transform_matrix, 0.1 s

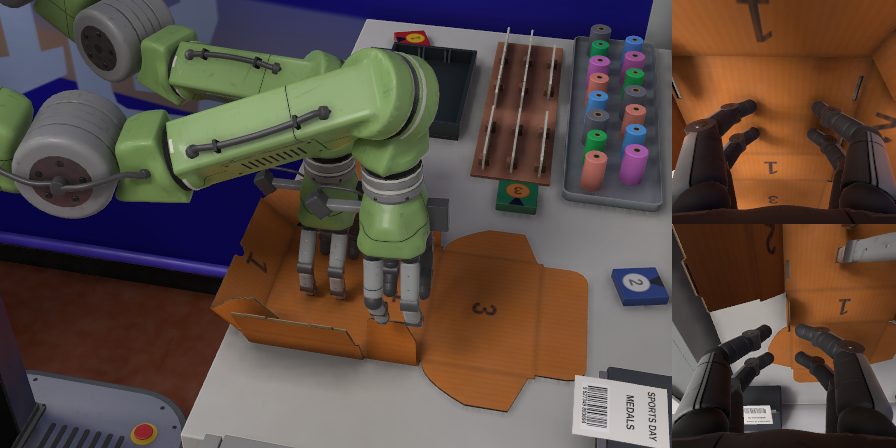R 626 -110 106, 10 0 -100, 1 100 0, 25, tips 19 -21 147, 18 21 147, -18 21 147, -18 -21 147. L 519 20 18, 1 0 -100, 1 100 0, 61, tips 19 38 147, 18 -38 147, -18 -38 147, -18 37 147. Base. Camera 722 -829 805, -18 75 -63, 98 22 -1
right matrix: -0.995 0.009 0.099 0.626 0.009 1.000 0.000 -0.110 -0.099 0.001 -0.995 0.106; gripper: 0.025; thumb: 0.019 -0.021 0.147; index: 0.018 0.021 0.147; middle: -0.018 0.021 0.147; ring: -0.018 -0.021 0.147
left matrix: -1.000 0.008 0.014 0.519 0.008 1.000 -0.002 0.020 -0.014 -0.001 -1.000 0.018; gripper: 0.061; thumb: 0.019 0.038 0.147; index: 0.018 -0.038 0.147; middle: -0.018 -0.038 0.147; ring: -0.018 0.037 0.147
base: 0.000 0.000 0.000

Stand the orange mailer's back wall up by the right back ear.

right matrix: -1.000 0.009 0.000 0.646 0.009 1.000 -0.004 -0.106 0.000 -0.004 -1.000 0.071; gripper: 0.026
left matrix: -1.000 0.010 0.004 0.516 0.010 1.000 0.004 0.023 -0.004 0.004 -1.000 0.003; gripper: 0.064; thumb: 0.018 0.038 0.147; index: 0.018 -0.042 0.148; ring: -0.018 0.038 0.148
